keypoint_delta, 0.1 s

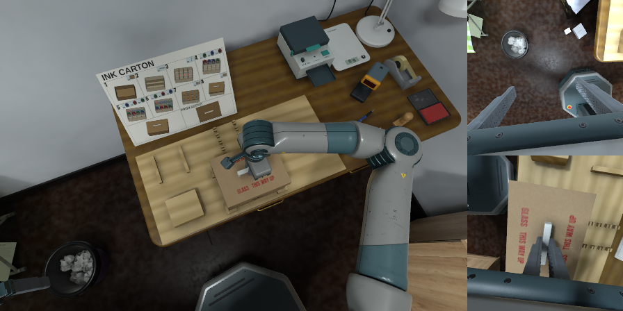R 61 848 245, 0 100 -1, -38 0 93, 13. L -490 694 -106, 0 100 0, 88 0 48, 128. Base. Camera 993, 1 95 32, 100 -1 0

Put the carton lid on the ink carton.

R503501498492500513501499489 L500500500 B500500500
